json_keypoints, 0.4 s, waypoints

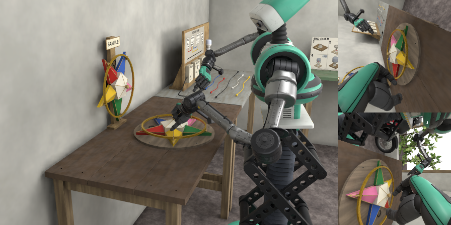R 387 -318 184, 59 28 -76, -43 90 0, 19, tips 15 23 125, 15 71 126, 6 43 74, -10 41 66, -21 39 60. L 438 125 146, 62 -8 -78, 13 99 0, 11, tips 15 -28 124, 15 -66 125, 6 -43 74, -10 -40 66, -22 -39 59. Base. Camera 216 1582 720, 16 -93 -33, -99 -16 0
{"right": {"points": [316.6, -351.7, 274.6, 395.6, -335.9, 183.6, 378.6, -300.4, 183.5], "thumb": [14.8, 22.7, 124.6], "index": [15.1, 71.3, 125.6], "middle": [6.0, 43.0, 73.9], "ring": [-9.5, 40.6, 66.1], "little": [-21.4, 38.9, 59.7]}, "left": {"points": [363.6, 134.6, 239.9, 440.1, 140.8, 146.3, 436.1, 109.6, 146.2], "thumb": [14.9, -28.2, 124.3], "index": [15.1, -65.9, 125.0], "middle": [6.2, -43.4, 74.1], "ring": [-9.8, -40.4, 65.9], "little": [-21.6, -38.8, 59.5]}, "base": [0.0, 0.0, 0.000]}

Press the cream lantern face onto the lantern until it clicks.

{"right": {"points": [288.0, -406.6, 286.8, 366.6, -390.4, 195.5, 349.6, -355.1, 195.5], "thumb": [15.2, 22.6, 124.5], "index": [14.8, 71.7, 125.7], "middle": [5.8, 43.4, 73.7], "little": [-21.1, 39.0, 59.1]}, "left": {"points": [363.3, 133.7, 239.8, 439.8, 139.9, 146.3, 435.7, 108.9, 146.2], "thumb": [15.0, -28.0, 124.3], "index": [15.0, -65.7, 125.0], "middle": [6.3, -43.5, 74.0], "ring": [-9.9, -41.2, 65.2], "little": [-21.2, -39.3, 59.1]}, "base": [-0.1, 0.0, -0.001]}
